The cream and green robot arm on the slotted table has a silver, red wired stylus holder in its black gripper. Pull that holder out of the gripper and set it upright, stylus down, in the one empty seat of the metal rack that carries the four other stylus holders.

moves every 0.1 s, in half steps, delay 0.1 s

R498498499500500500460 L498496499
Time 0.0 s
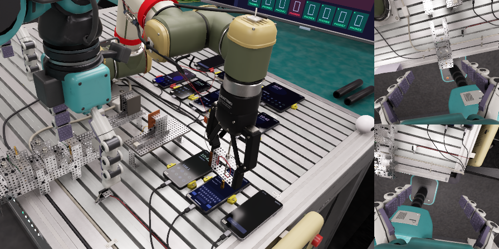C536 R469590346500600500568500427116e406481276 L419591417500600500568500427116e353483349

R509504509505502496460 L485496508500496500500
R527512526511502488460 L463498523500488500500
R551524548518504478500 L433498544500480500500
R571534567523506469460 L411498561500472500500
R582540580528508465460 L396496571500468500500
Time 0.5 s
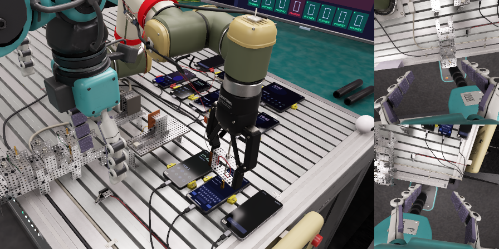C536 R475593351507600506567500426069e407482278 L412591421500600500574500432116e352483349

R588542586530508461460 L390496575500468500500
R590542587532508461500 L399496566502470501500
R591542585532508461500 L417498553502476501500
R591542585532508461500 L444498536502484501500
R591542585532508461500 L470498518
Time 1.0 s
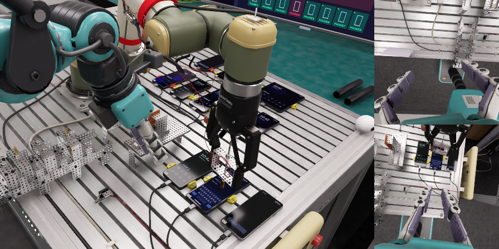C536 R494603370534590525562498422026e417485289 L391591436501600500586499450116e348483352

R591542585531508460500 L488496505501496503500
R589542584531506460500
R587544583530506461500
R586546580528506465500
R577544568523506474500
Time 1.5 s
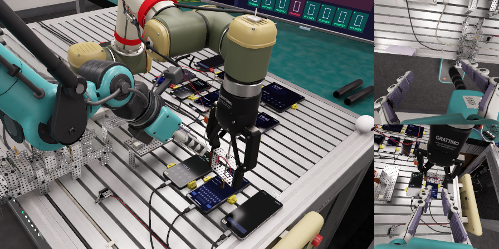C536 R513613388559570541558499418026e431496307 L389591437500600500588500452116e347483352

R563540552
R540528531506502492500
R520514513
hold
hold
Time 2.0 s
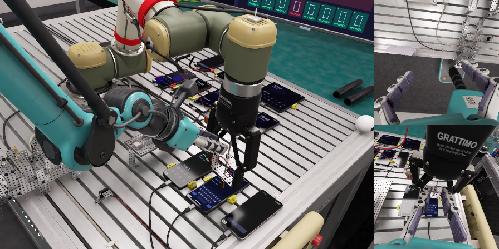C536 R524620397566560544556500417026e440509319 L389591437500600500588500452116e347483352

hold
hold
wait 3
R499494497 L499496497
R500492496 L500494496
hold
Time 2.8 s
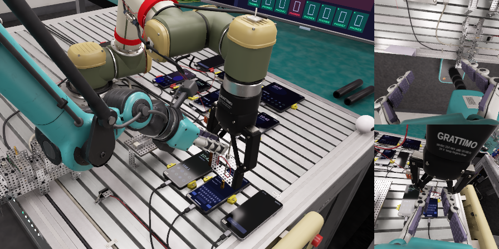C536 R524620397567560544556500417026e440509319 L389591437500600500588500452116e347483352

hold
hold
hold
R509510505505500496500
R522522514508500489500
R537534524512500482500
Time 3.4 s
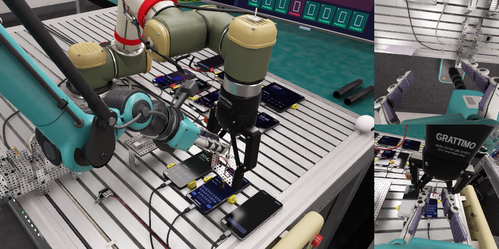C536 R524620397567559545556500417026e441509319 L389591437500600500588500452116e347483352

R544538528513500480500
R542532527512500482500
R534522521509500487500
R520510513 L497496496
hold
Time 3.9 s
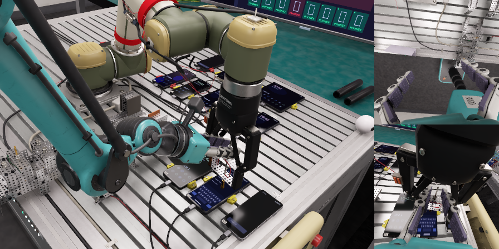C536 R533627403574546549556500417026e447522326 L389591437500600500588500452116e347483352

hold
hold
R499498497500500500474
hold
hold
R499496497
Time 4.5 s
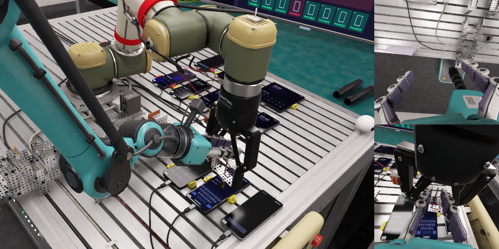C536 R534628403574545549556500417015e448524327 L389591437500600500588500452116e347483352

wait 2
R498496495
R488496489
R475498480
R458502468
R443506458
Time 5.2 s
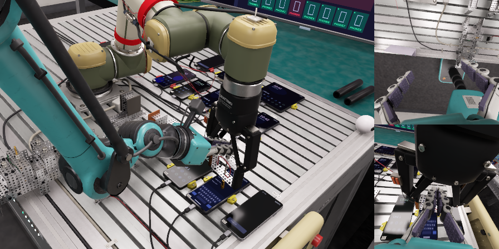C536 R533628403574544550556500417002e448524327 L389591437500600500588500452116e347483352

R444510461
R453512466
R469510477
R482506486
hold
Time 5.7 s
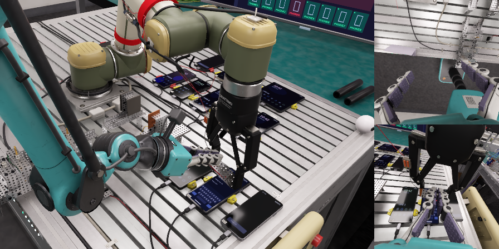C536 R524630397575544550556499417002e446523328 L389591437500600500588500452116e347483352

hold
hold
hold
hold
R497498496501500503540
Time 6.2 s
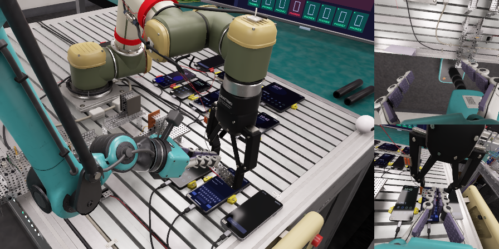C536 R523631396574545550556500417002e446523328 L389591437500600500588500452116e347483352

R497498496501500503540
R497498496499500502540
R499496497500500500540
R499496497500500500540
R499496497500500500540
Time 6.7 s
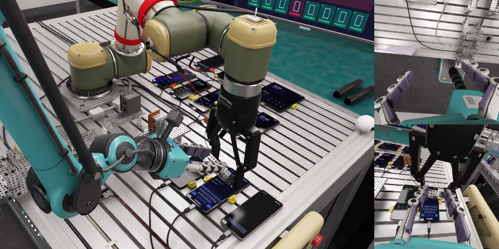C536 R523631396574545550556500417050e446522328 L389591437500600500588500452116e347483352

R499496497500500500538
hold
hold
hold
hold
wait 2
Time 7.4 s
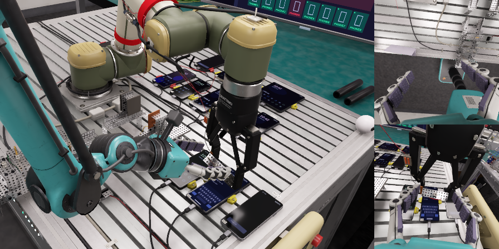C536 R523631396574545550556500417087e446522328 L389591437500600500588500452116e347483352

hold
R500502500499500502500
R504520502495500509500
R507542504490500515500
R516554508489500517500
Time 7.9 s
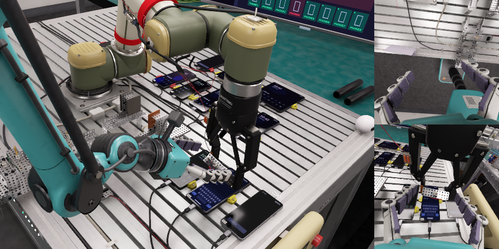C536 R523633396573548549556500417098e446523328 L389591437500600500588500452116e347483352

R523550512491500513500
R519532510495500509500
R509514505
R500502500499500502500
hold
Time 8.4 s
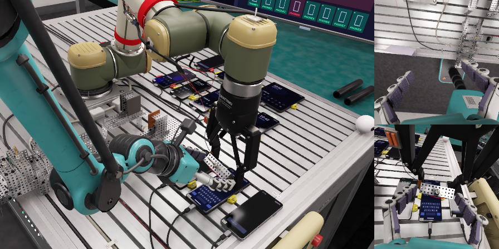C536 R526641399569556546555500417098e449528329 L389591437500600500588500452116e347483352

hold
R500496500500500500460
R501496498500500500460
R499496497500500500460
R499496497500500500460
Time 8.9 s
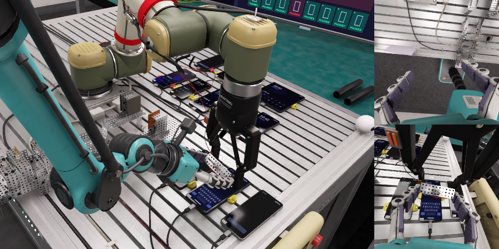C536 R526641399569556546555500417079e449528329 L389591437500600500588500452116e347483352

R497496496500500500490
R489488492500500500490
R477480483500500500490
R461466472
R440450459
R425436449
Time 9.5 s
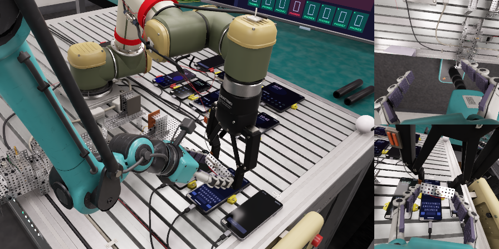C536 R526641398569556546555500417079e448526329 L390592438499600500588500452116e347483352

R419430448500500500500 L494494494
R413430467494498506500
R412434496490494515500
R404436519484492521500 L504500502
R393440534483492523500
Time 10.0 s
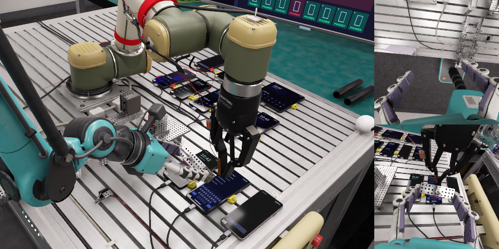C536 R508627390566560545556500417079e438510322 L389591437500600500588500452116e347483352

R390456548483492523500
R392472562484492521500
R396484571484492521500 L499496497
R396488576484490521500
R396488576483492523500 L501496498
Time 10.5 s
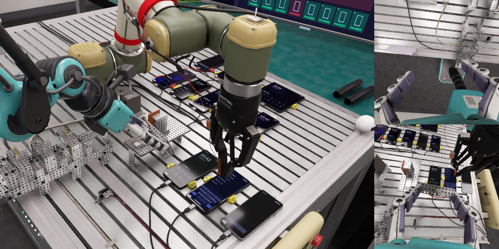C536 R486619401553575539561499421079e423499318 L389591437500600500588500452116e347483352

R394488575483492523500
R396488576483492523500
R396490576484492521500
R399496575484492521500
R401508572486492522500
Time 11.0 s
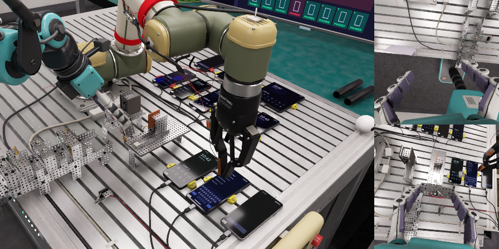C536 R464617418538587531565499424079e416500322 L389591437500600500588500452116e347483352

R419538559488492518500
R442568541492494514500
R468578521
R485568508
R496540500
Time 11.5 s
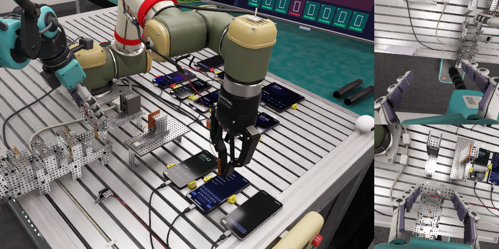C536 R448627431526593525569500427079e413509333 L389591437500600500588500452116e347483352

hold
R500502496
hold
hold
R501496498
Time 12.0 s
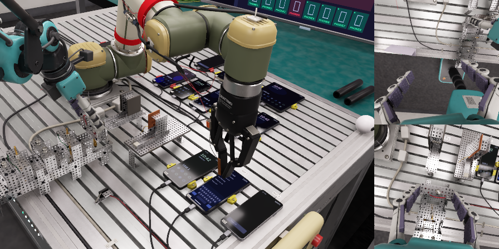C536 R447633431525593525569501427079e414512335 L389591437500600500588500452116e347483352

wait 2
R502512496496500503500
R504528497495500504500
R504538497
R504534497
R500526496
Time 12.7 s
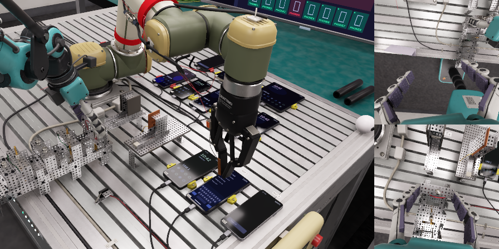C536 R448638431524594523569501427079e415515337 L389591437500600500588500452116e347483352

R499518497
hold
R499502497
hold
hold
R501500498499502502525
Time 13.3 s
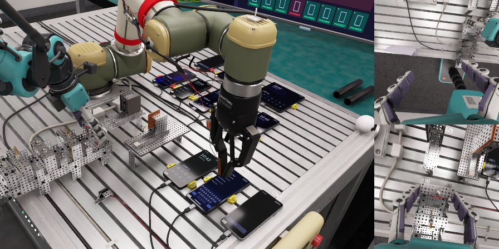C536 R448641431524594523569500427079e415518339 L389591437500600500588500452116e347483352

hold
hold
R499500497500500500500
hold
hold
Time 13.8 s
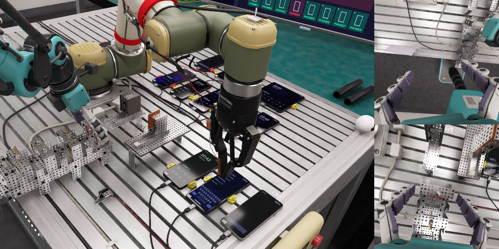C536 R448641431523595522568500427104e415518340 L389591437500600500588500452116e347483352

R497484494
R492466489
R483440482
R474416472
R468400467
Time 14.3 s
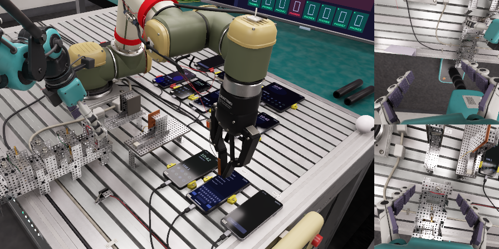C536 R446635429523595522568500427104e414515337 L389591437500600500588500452116e347483352

R466394466
R471404469
R477424474
R484448483
hold
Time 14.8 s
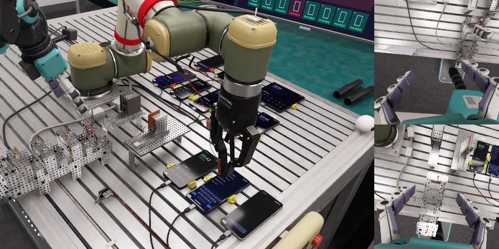C536 R440616423523595522568500427104e410501325 L389591437500600500588500452116e347483352

hold
hold
hold
hold
hold
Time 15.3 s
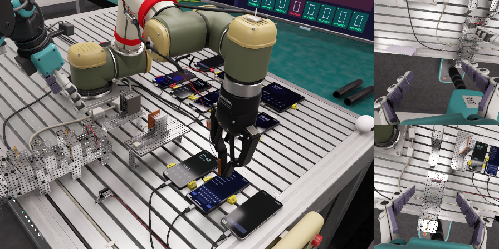C536 R439614423523595522568500427104e409500323 L389591437500600500588500452116e347483352

hold
hold
hold
hold
